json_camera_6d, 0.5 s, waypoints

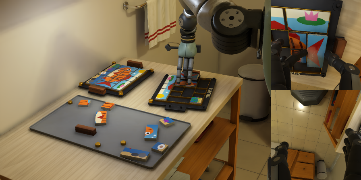R 523 -133 1481, 6 89 45, -97 -6 25, 126, tips 0 -75 145, 23 74 147, 0 74 147, -23 74 147. L 223 -70 1753, 5 90 43, 31 -42 85, 36, tips 0 28 144, 23 -78 145, 0 -26 146, -23 -78 145. Base. Camera 1632, -6 -89 -45
{"right": {"position": [0.523, -0.133, 1.481], "rotation": [-0.249, 0.445, -0.860, -0.967, -0.059, 0.249], "gripper": 0.126, "thumb": [0.000, -0.075, 0.145], "index": [0.023, 0.074, 0.147], "middle": [0.000, 0.074, 0.147], "ring": [-0.023, 0.074, 0.147]}, "left": {"position": [0.223, -0.070, 1.753], "rotation": [-0.950, -0.093, 0.298, 0.309, -0.424, 0.851], "gripper": 0.036, "thumb": [0.000, 0.028, 0.144], "index": [0.023, -0.078, 0.145], "middle": [0.000, -0.026, 0.146], "ring": [-0.023, -0.078, 0.145]}, "base": [0.000, 0.000, 0.000]}

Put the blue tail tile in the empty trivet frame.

{"right": {"position": [0.523, -0.133, 1.481], "rotation": [-0.249, 0.446, -0.860, -0.967, -0.059, 0.249], "gripper": 0.126, "thumb": [0.000, -0.075, 0.145], "index": [0.023, 0.074, 0.147], "middle": [0.000, 0.074, 0.147], "ring": [-0.023, 0.074, 0.147]}, "left": {"position": [0.228, -0.064, 1.756], "rotation": [-0.950, -0.094, 0.298, 0.312, -0.347, 0.884], "gripper": 0.021, "thumb": [0.000, 0.020, 0.142], "index": [0.023, -0.078, 0.145], "middle": [0.000, -0.014, 0.143], "ring": [-0.023, -0.078, 0.145]}, "base": [0.000, 0.000, 0.000]}
